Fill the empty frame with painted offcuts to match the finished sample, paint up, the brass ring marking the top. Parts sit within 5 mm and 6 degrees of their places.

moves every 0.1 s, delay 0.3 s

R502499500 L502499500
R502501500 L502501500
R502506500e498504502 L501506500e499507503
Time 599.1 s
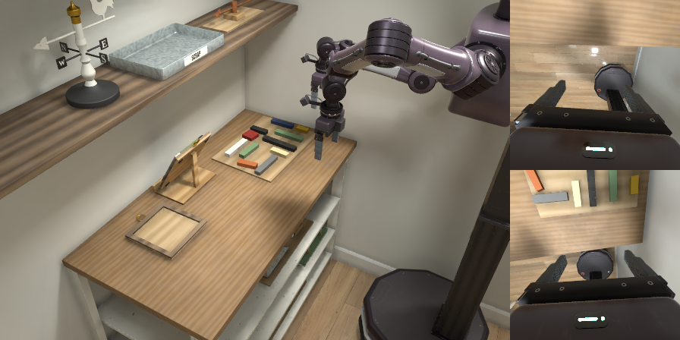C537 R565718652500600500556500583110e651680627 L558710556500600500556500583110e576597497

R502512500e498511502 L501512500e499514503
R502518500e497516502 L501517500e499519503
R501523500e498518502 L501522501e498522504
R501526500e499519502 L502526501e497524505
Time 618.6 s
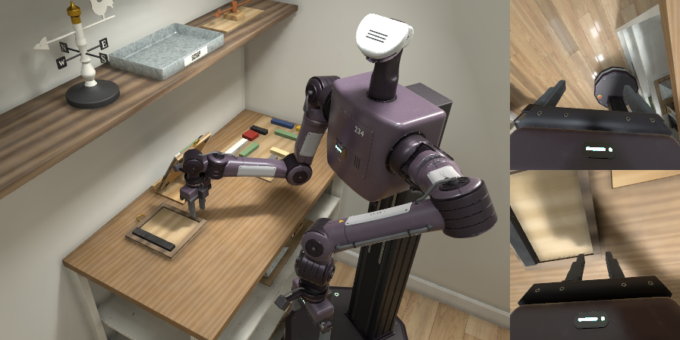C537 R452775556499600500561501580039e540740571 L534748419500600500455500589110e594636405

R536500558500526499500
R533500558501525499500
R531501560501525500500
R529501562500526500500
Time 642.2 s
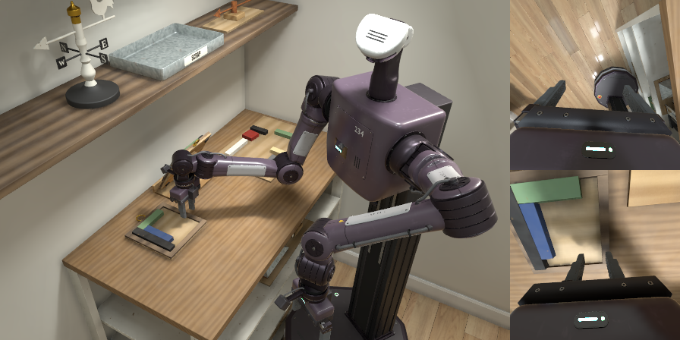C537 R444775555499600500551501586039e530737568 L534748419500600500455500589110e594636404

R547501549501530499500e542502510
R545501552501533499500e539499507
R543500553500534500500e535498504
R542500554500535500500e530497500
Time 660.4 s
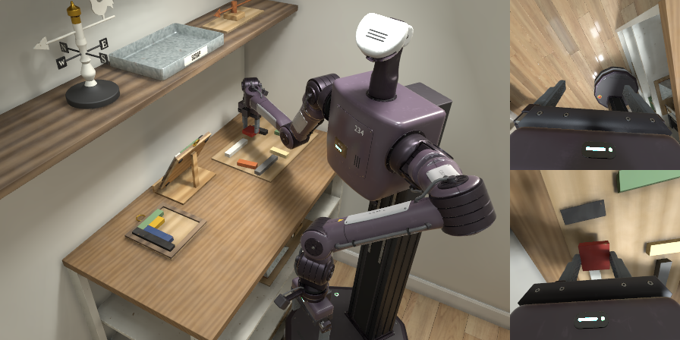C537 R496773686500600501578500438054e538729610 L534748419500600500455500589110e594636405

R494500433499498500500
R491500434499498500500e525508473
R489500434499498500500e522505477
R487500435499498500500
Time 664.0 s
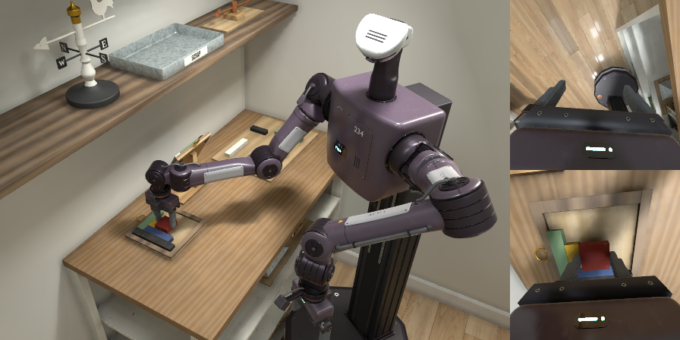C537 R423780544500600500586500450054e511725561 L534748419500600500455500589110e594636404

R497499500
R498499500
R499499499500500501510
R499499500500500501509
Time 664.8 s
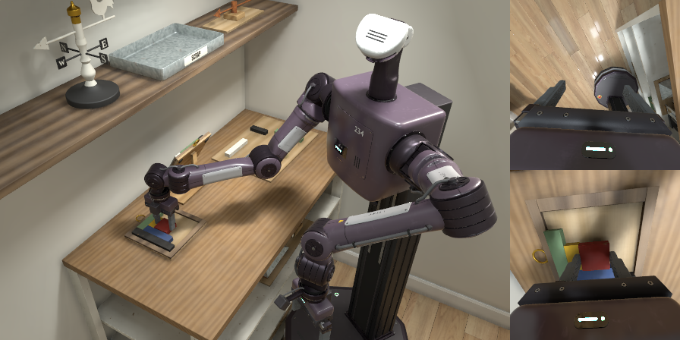C537 R422782543500600500586500450054e510724560 L534748419500600500455500590110e594636405

hold
hold
hold
hold
R501499502
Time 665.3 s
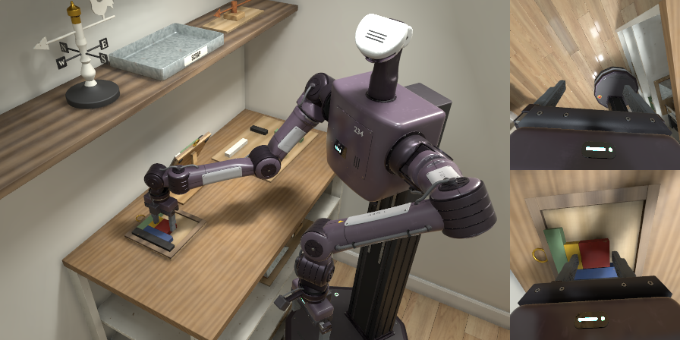C537 R422782543500600500586500450063e510724560 L534748419500600500455500589110e594636404

hold
hold
R501499501
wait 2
R501497501
R501494501
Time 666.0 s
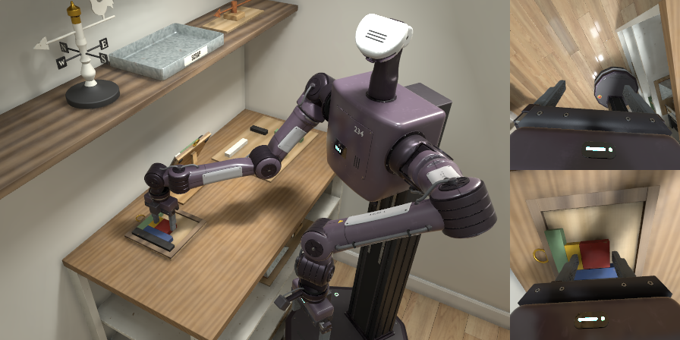C537 R422782543500600500586500450063e510724560 L534748419500600500455500589110e594636404

R502489501
R505485500500500500476
R516487499
R530493501
R545497508
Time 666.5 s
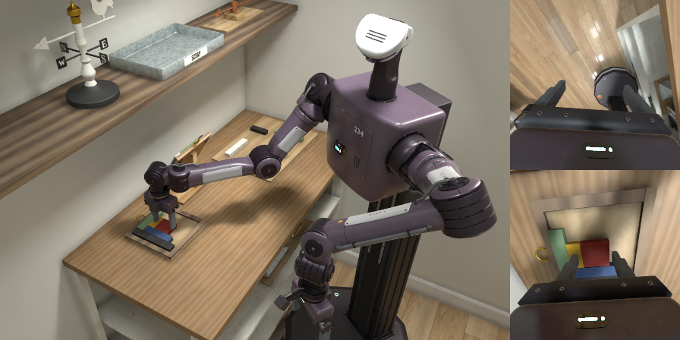C537 R422779544500600500586500450063e510725561 L534748419500600500455500589110e594636404

R555499516
R558500526500501499500e547522530
R556500535500503499500
R552500542500509499500
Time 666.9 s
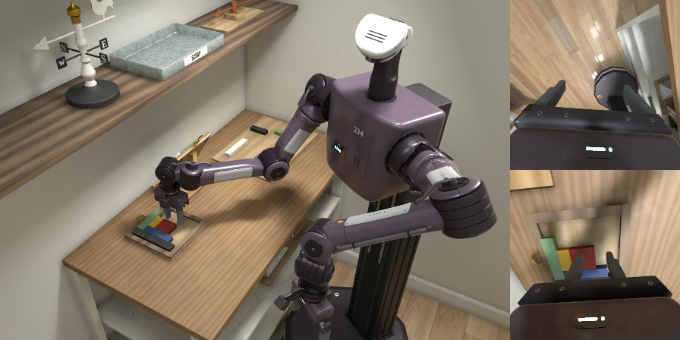C537 R434775544499600500586501450039e519732567 L534749419500600500455500590110e594636404

R548501546500515499500
R544501549500520499500
R541500552500523499500
R540500554500525499500
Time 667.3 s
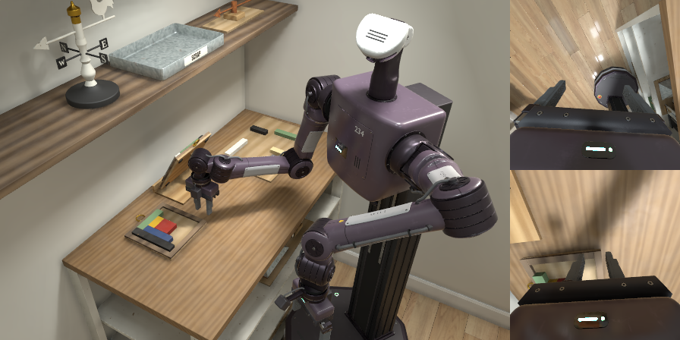C537 R458775558499600500583501444039e541740581 L534748419500600500455500589110e594636404

R539501555500525499500
R537501556500525499500
R535501557501525499500
R534501557501526499500
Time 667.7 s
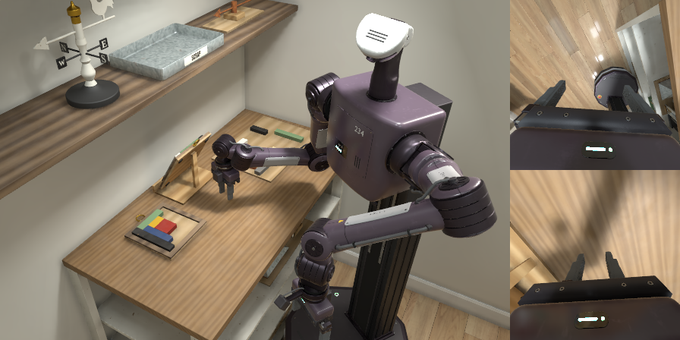C537 R476775580499600499561500420039e560739591 L534748419500600500455500589110e594636405

R534500558500525500500
R534500559500525500500
R534501559501525499500
R534502559501525499500
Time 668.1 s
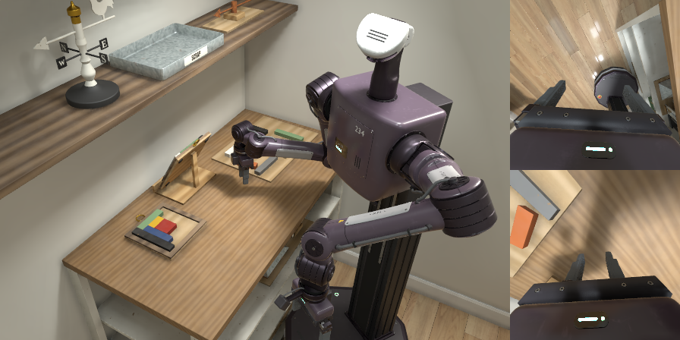C537 R492775604500600499527500404039e574737591 L534748419500600500455500589110e594636405

R534502558501525499500
R535505557500525499500
R536507556500525499500
R535507552501524499500
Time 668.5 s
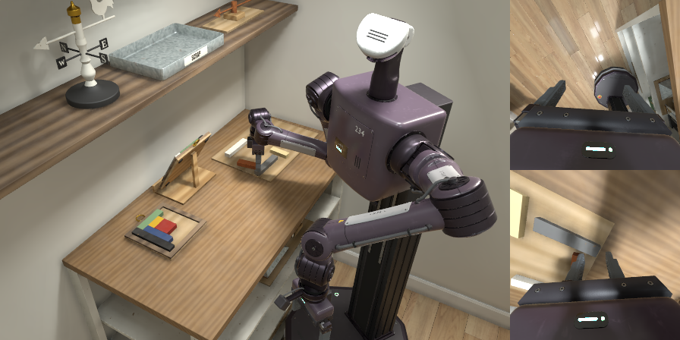C537 R506775628500600499490499401039e577737588 L534748419500600500455500589110e594636405

R532506545501521500500
R524505530501514500500
R514503515500507500500
R506501506500503499500
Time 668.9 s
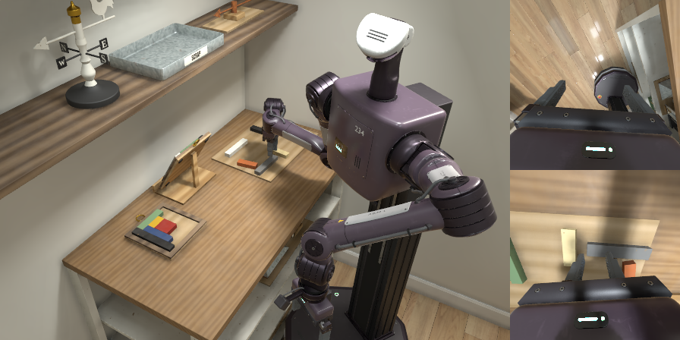C537 R519777649500600499459499409039e573738590 L534748419500600500455500589110e594636405

hold
hold
hold
R502500500
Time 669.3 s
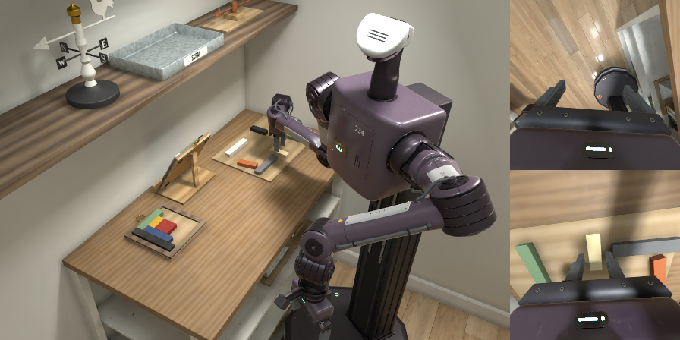C537 R527779660500600499443499418039e570738592 L534748419500600500455500589110e594636405

hold
R502501500
hold
R501500499
hold
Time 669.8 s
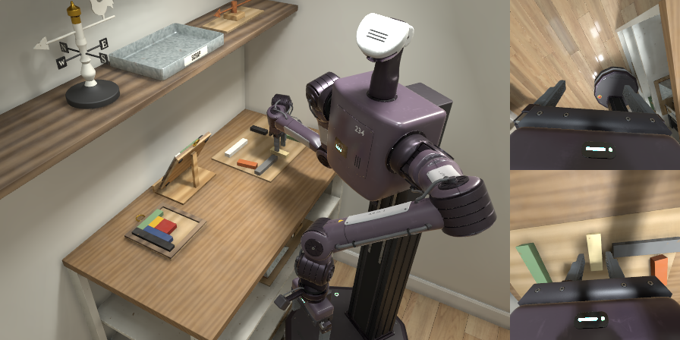C537 R528779660501600500443500418039e571738592 L534748419500600500455500589110e594636405

hold
R500505500
R500510500
R500510500
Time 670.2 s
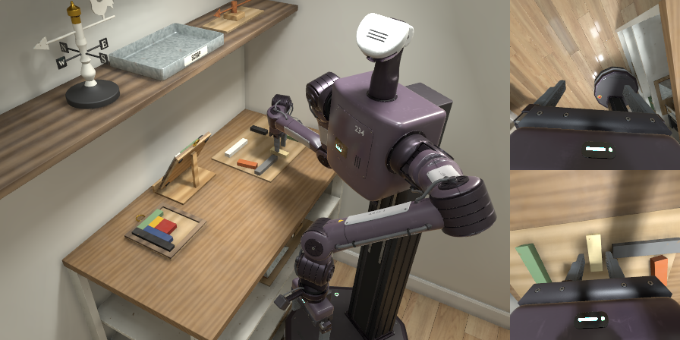C537 R528779660501600500443500418039e571738592 L534748419500600500455500589110e594636405

R501507500500500501477
hold
hold
hold
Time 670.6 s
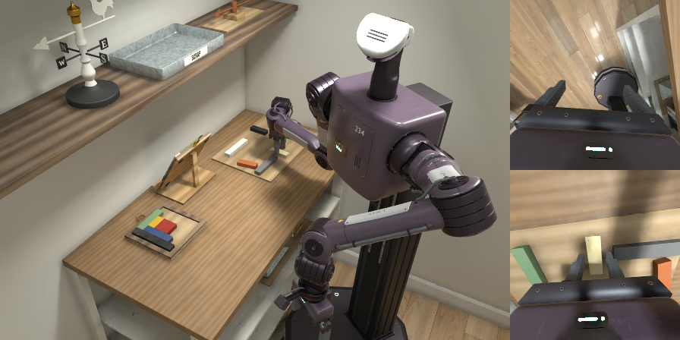C537 R527782660501600499443500418039e569738591 L534748419500600500455500589110e594636405

hold
hold
R500499500
R500496500
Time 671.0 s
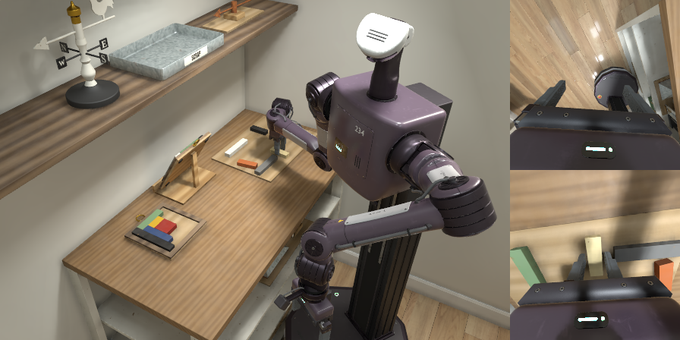C537 R528783660500600500443500418028e568739590 L534748419500600500455500589110e594636405

R501491501
R501483500
R499477498500498500500e513496507
R492480490500491500500e508499499
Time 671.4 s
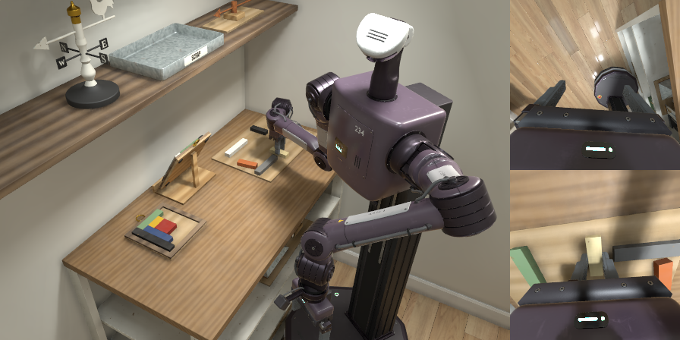C537 R528783660500600499443500418026e568739590 L534748419500600500455500589110e594636405

R483487479500482500500
R474494466500472500500
R469498456500464500500
R467500451500460501500
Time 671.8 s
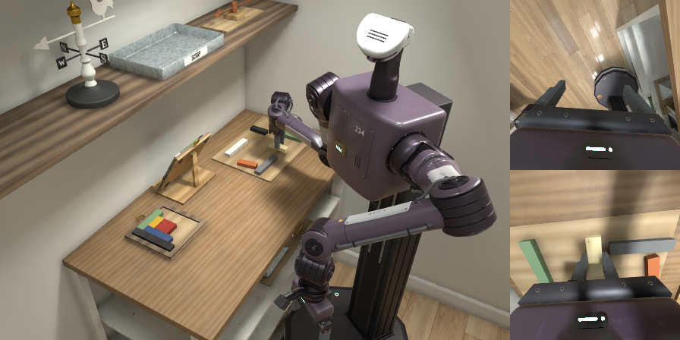C537 R527775659500600500445500416026e572737592 L534748419500600500455500589110e594636405

R467500449499459501500
R468500448499459500500
R469500449499459500500
R469500449499459501500
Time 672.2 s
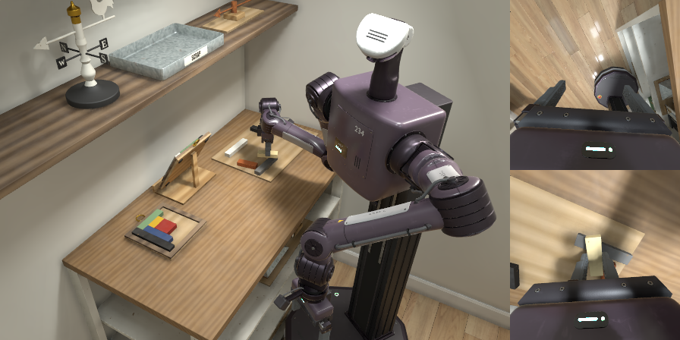C537 R513773640500600501496501400026e575738586 L534748419500600500455500589110e594636405

R468499448499459501500
R467499448499459501500
R467499449500459500500
R467500450500459500500
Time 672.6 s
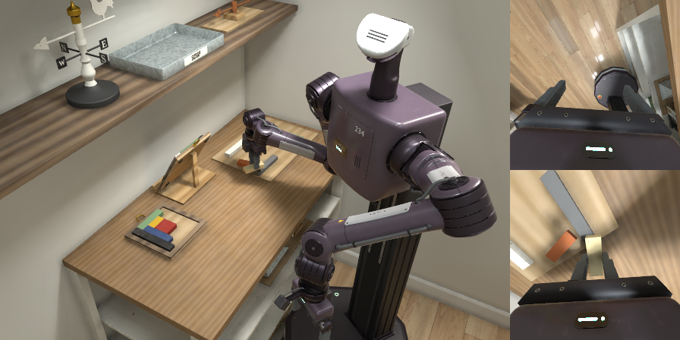C537 R498773618501600500556500417026e575738583 L534748419500600500455500589110e594636405

R466500450499459500500
R464500451499460501500
R463499451499460501500
R462499453499459500500
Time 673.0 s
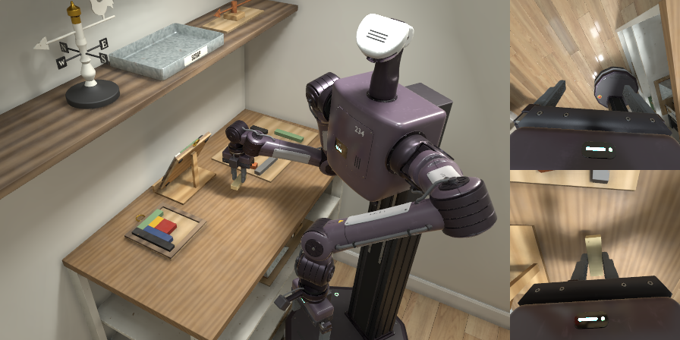C537 R484773595501600501594500466026e569740584 L534748419500600500455500589110e594636405

R460499454499459500500
R457500457499459500500
R454501461500460501500
R450503468500464501500
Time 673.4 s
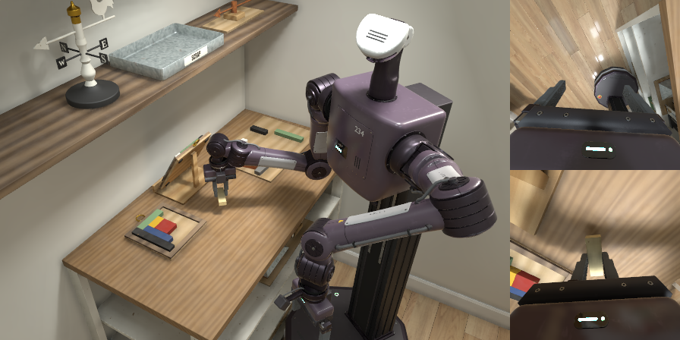C537 R467773573501600500596499527026e554741580 L534748419500600500455500589110e594636405

R447505476499471501500
R447505489499482501500
R452505502499493501500
R467503508499498500500
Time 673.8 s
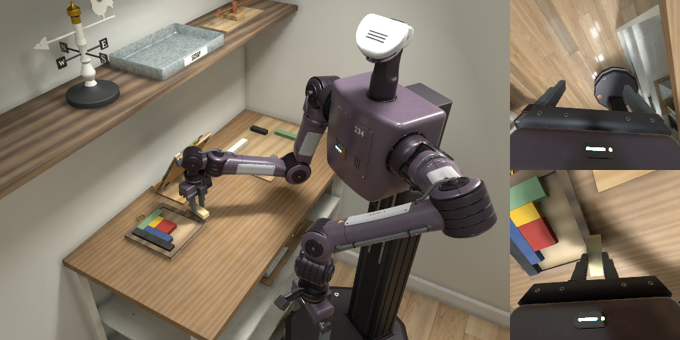C537 R447774555501600501564499577026e534738571 L534748419500600500455500589110e594636405

R484501507
R495500505500501501500
hold
hold
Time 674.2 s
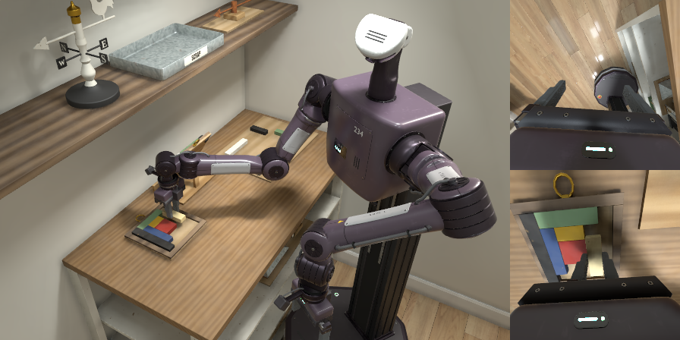C537 R427777553501600500550500587026e517730567 L534748419500600500455500590110e594636404

R500500501
hold
hold
R500501501
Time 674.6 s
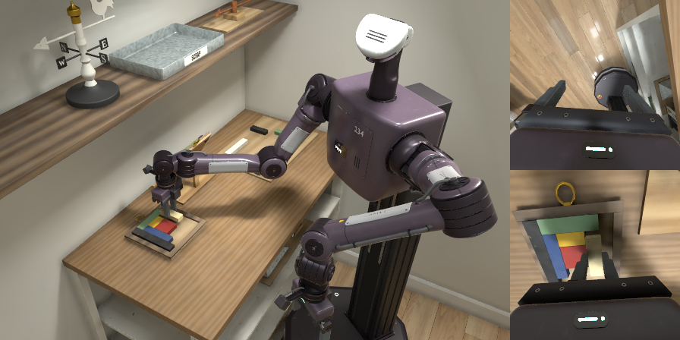C537 R426777554500600500550500587026e516730567 L534748419500600500455500589110e594636405

R499504502
R499506501
R500507501
R501507500
